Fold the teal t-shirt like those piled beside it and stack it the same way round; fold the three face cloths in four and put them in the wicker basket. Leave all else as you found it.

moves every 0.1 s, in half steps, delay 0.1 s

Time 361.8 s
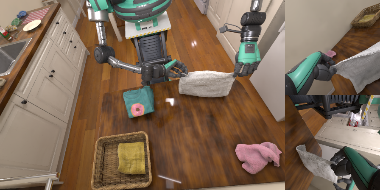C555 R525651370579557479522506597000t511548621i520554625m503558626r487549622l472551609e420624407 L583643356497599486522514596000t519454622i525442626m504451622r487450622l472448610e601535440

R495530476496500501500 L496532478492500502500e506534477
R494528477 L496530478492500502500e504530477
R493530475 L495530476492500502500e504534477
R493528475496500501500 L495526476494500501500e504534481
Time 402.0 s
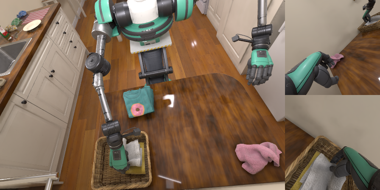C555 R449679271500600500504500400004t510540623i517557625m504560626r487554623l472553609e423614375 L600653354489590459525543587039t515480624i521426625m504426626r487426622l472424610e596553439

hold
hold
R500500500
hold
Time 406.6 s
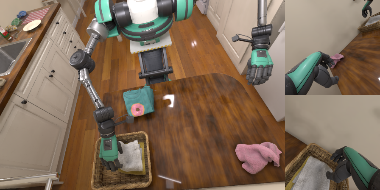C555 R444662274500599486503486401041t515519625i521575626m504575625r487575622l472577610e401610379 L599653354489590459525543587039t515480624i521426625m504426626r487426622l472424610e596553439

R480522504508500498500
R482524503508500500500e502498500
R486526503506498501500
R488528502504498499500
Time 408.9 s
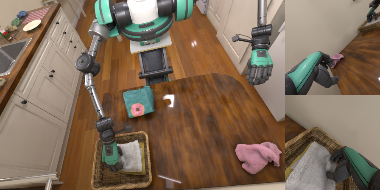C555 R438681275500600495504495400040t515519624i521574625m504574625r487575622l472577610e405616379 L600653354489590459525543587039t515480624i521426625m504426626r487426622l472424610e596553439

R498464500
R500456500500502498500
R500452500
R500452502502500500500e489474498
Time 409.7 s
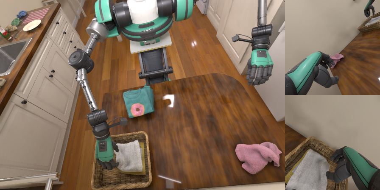C555 R439664276501600495504495400040t515519624i521575626m504574625r487575622l472577610e400609379 L600653353489590459525543587039t515480624i521426625m504426626r487426622l472424610e596553439

R519458517
R519462517
R521466516500498500500
R519472515
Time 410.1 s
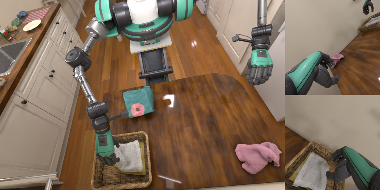C555 R443655280501600495506495400040t515519624i521575626m504574625r487575622l472577610e398606380 L600653354489590459525543587039t515480624i521426625m504426626r487426622l472424610e596553439

R514478511
R507488507
hold
hold
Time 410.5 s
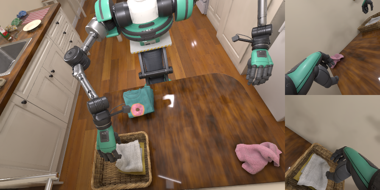C555 R446651282501600495506495400040t515519624i521575626m504574625r487575622l472577610e397605380 L600653354489590459525543587039t515480624i521426625m504426626r487426622l472424610e596553439

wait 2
L498502500
L494508499500500502500e509510504
L489514498502502502500e516518511
L487516494500504502500e521526516
L484520491500504502500e526534517
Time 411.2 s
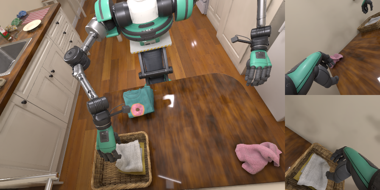C555 R445651281501600495506495400040t515519624i521575626m504574625r487575622l472577610e397604380 L598655353488591459525542587039t515480624i521426625m504426626r487426622l472424610e598555440

L480524490500504502500e528544521
L473526487498504502500e531552525
L470528483496504501500e534564526
L469524475496504501500e532570528
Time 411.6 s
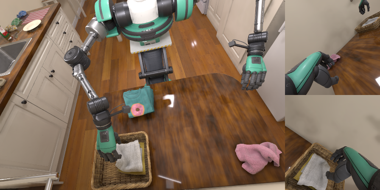C555 R446652282501600495506495400040t515519624i521575626m504574625r487575622l472577610e397605380 L594660351485590460527543586039t515480624i521426625m504426626r487426622l472424610e604564444

L468522472494504499500e530580529
L469520467494502499500e526588530
L470514461491500498500e521598523
L471510457489498496500e514604522
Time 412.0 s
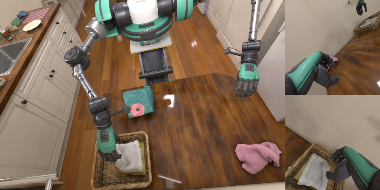C555 R446651281501600495506495400040t515519624i521575626m504574625r487575622l472577610e397605380 L587665345484589457530546584039t515480624i521426625m504426626r487426622l472424610e610580449

L475504454489494496500
L480500451489492496500
L486496448489490496500
L490494447489486496500e478614500
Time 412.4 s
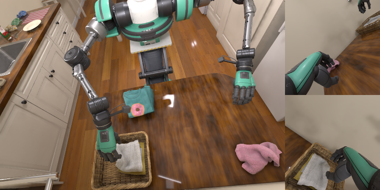C555 R446652282501600495506495400040t515519624i521575626m504574625r487575622l472577610e397605380 L582666335488586450528551581039t515480624i521426625m504426626r487426622l472424610e612602453

L496492450491482498500e469612496
L501490453493480497500
L503494461496478499500
L505492464496478501500e446594484
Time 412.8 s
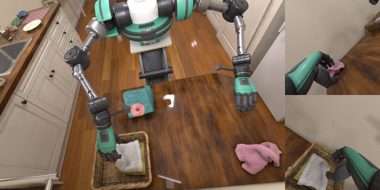C555 R446652282501600495506495400040t515519624i521575626m504574625r487575622l472577610e397605380 L581664324497583444520555581039t515480624i521426625m504426626r487426622l472424610e606625452

L508496470498476502500e441586481
L509498474501478504500e441574479
L508504480503478506500e441564479
L505504485503480506500e443556478
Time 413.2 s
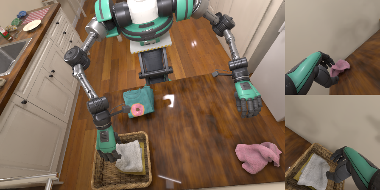C555 R446651282501600495506495400040t515519624i521575626m504574625r487575622l472577610e397605380 L583664317504583444505556583039t515480624i521426625m504426626r487426622l472424610e594643448

L504508489505482505500e445548480
L502508491505484505500e451538479
L501508494505486505500e458528482
L499508496505490505500e467522486
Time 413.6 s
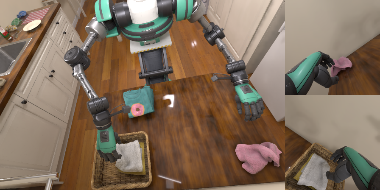C555 R446652281501600495506495400040t515519624i521575626m504574625r487575622l472577610e397605380 L585665315508585447492553584039t515480624i521426625m504426626r487426622l472424610e583653444

L500506498505494503500e475516488
L500504500502496502500
hold
hold
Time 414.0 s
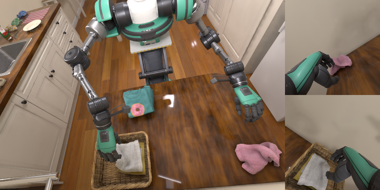C555 R446652281501600495506495400040t515519624i521575626m504574625r487575622l472577610e397605380 L585667314508587451485550585039t515480624i521426625m504426626r487426622l472424610e577657442

L497504496500498500500
L495508493498496498500
L494510489496494499500
L496512489496492499500m500501499
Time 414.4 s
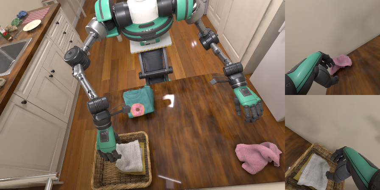C555 R446651282501600495506495400040t515519624i521575626m504574625r487575622l472577610e397605380 L584668314509586450484551585039t515480624i521426625m504426626r487426622l472424610e576658441

L495516487494490499500
L495516485493490497500r500501500l500501500
L495518483493490497500t500496500i500502500m500501500
L493520483493490497500t500499500i500501500
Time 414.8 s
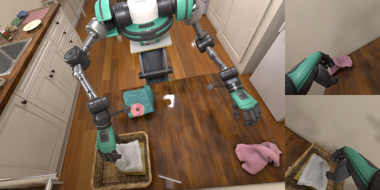C555 R446652282501600495506495400040t515519624i521575626m504574625r487575622l472577610e397605380 L583671311514584447479554581038t515480624i521426625m504427625r487426622l472424610e569661439

L491522483493490497500t500496500i500502500
L491522483493488497500t500500501r500501500
L491522483493488497500t500497500i500502500e454508484
L493522483491488498500t500501500i500499500m500499500l500501500e462504485
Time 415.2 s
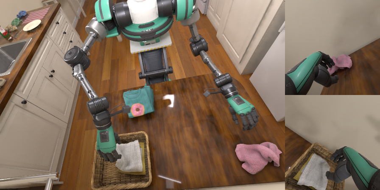C555 R446652281501600495506495400040t515519624i521575626m504574625r487575622l472577610e397605380 L582675307519581445474558577034t515477624i521428625m504428625r487427622l472425610e559664436

L493522483493488497500i500501500m500501500e462504485
L493522483493488497500t500501500r500501500l500502500e458504482
L493518483493488497500e457502480
L491518485495490497500t500499500m500501500e458500482
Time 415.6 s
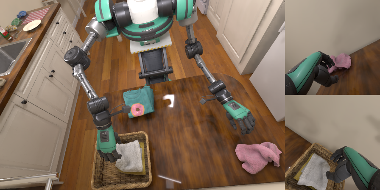C555 R446652282501600495506495400040t515519624i521575626m504574625r487575622l472577610e397605380 L581680303525578443469563571034t515478624i521429625m504428625r487428622l472426610e551665432

L492518489495490497500t500496499i500502500e462498483
L494516489495492497500t500499500i500501500r500501500e468496484
L494512491496494499500t500497500i500501500e475496486
L497510493498494498500t500501500i500499500e482498489
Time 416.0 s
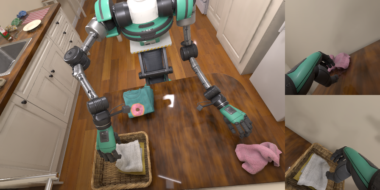C555 R445651281501600495506495400040t515519624i521575626m504574625r487575622l472577610e397604380 L579684300531575442465566567030t515475624i521431625m504429625r487429622l472427610e543664429

L497504496t500501500
hold
hold
hold
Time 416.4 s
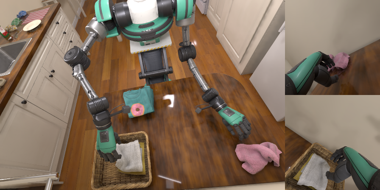C555 R446652281501600495506495400040t515519624i521575626m504574625r487575622l472577610e397605380 L579685299533574442464567565032t515476624i521430625m504429625r487430622l472427610e541664427

L502500498500498498500
L503500493501498496500t500501500i500499500r500499500l500499500e504496491
L502502489503496493500e508494488
L502502489502496491500t500502500i500499500m500499500r500498500e508492486
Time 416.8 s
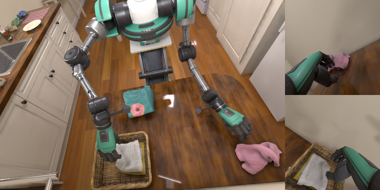C555 R445651281501600495506495400040t515519624i521575626m504574625r487575622l472577610e397605380 L579685298535574443464567565032t515476624i521429625m504429625r487429622l472427610e540664426

L502500487502494489500e505492483
L504500487502494487500t500502500i500499500m500498500l500499500e506492480
L503502485504494487500e508490480
L503502483504494487500i500498500r500499500l500498500e510488478
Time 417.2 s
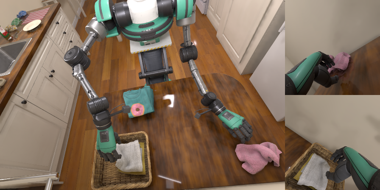C555 R446652282501600495506495400040t515519624i521575626m504574625r487575622l472577610e397605380 L580686296543572446467569565035t515478624i521428625m504428625r487428622l472426610e542662423

L503502483504494487500t500501500e512488477
L504502487502494489500t500501500m500499500r500498500e512488479
L504500487502496489500e513488481
L502500489502496489500t500501500i500499500m500499500l500499500e513486481
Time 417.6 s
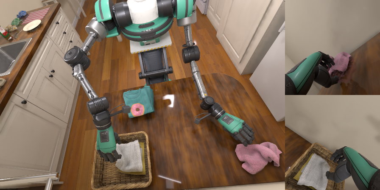C555 R446652281501600495506495400040t515519624i521575626m504574625r487575622l472577610e397605380 L581686292552569449470570565038t515479624i521427625m504427625r487426622l472424610e544659418

L502500489502496491500e513488483
L502500491501496494500e510490486
Le507494493
hold
